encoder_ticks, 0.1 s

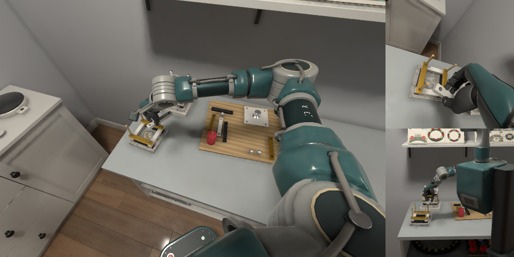R joints 80 46 -92 112 52 -62 53, 544 -74 180, -2 -3 -100, 93 36 -3, 13, tips 14 32 125, 21 61 126, 3 60 127, -10 40 66, -21 39 60. Torso joints 761. Base. Head -26 54. Camera 120 -36 673, 53 -26 -81, -44 -90 0
2954,2576,1006,3317,2635,1347,2650,13,14,32,125,21,61,126,3,60,127,-10,40,66,-21,39,60,761,0,0,2048,1749,2658

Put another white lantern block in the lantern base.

2971,2499,1013,3208,2720,1398,2504,0,15,48,120,20,51,123,4,52,124,-10,40,66,-21,39,60,762,0,0,2048,1749,2658
